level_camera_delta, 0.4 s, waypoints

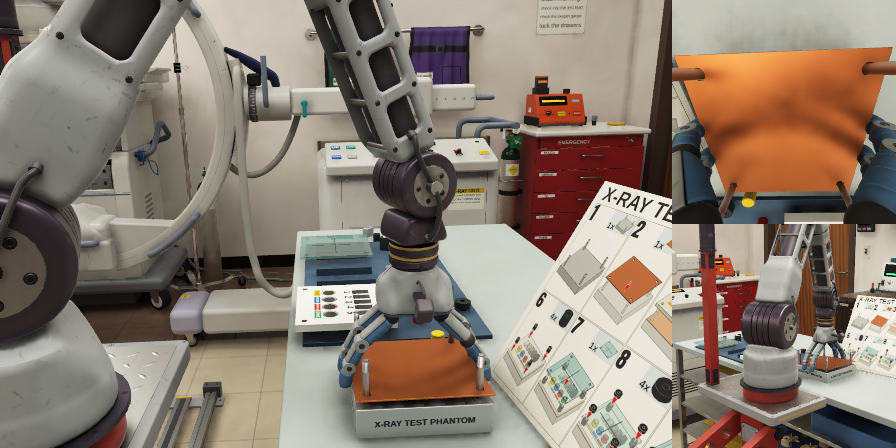R 90 370 625, 1 100 1, -100 1 -4, 126, tips 18 -85 139, 18 87 137, -18 87 137, -18 -85 138. Base. Camera 405, -1 26 97, 100 3 0

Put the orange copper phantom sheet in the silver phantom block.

R500504500499501501500t500499500i500501500m500501500r500499500 B500501500
